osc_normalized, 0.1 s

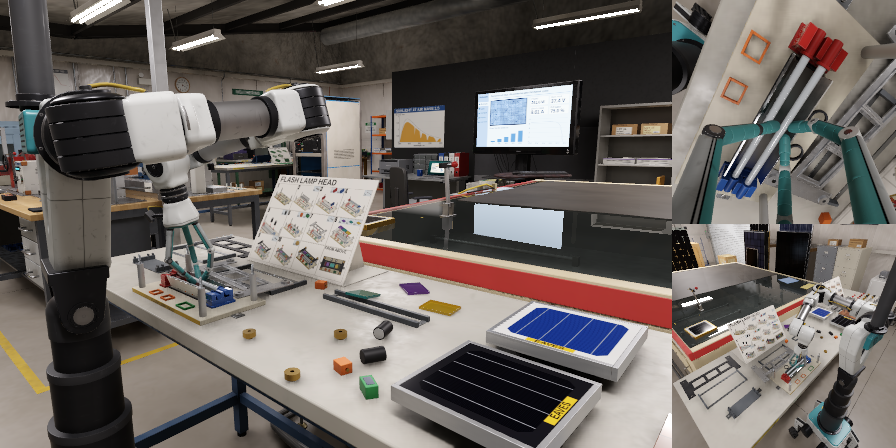R 282 158 46, 20 3 -98, 96 17 20, 10, tips 0 -12 199, 9 7 199, -9 6 199. Base. Camera -93 -925 374, 59 79 -18, 80 -60 -2

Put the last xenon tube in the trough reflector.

[-0.005, 0.002, 0.003, 0.000, 0.000, 0.000, 0.88, 0.000, -0.009, 0.003, 0.006, 0.007, 0.003, -0.006, 0.009, 0.003, 0.000, 0.000, 0.000]
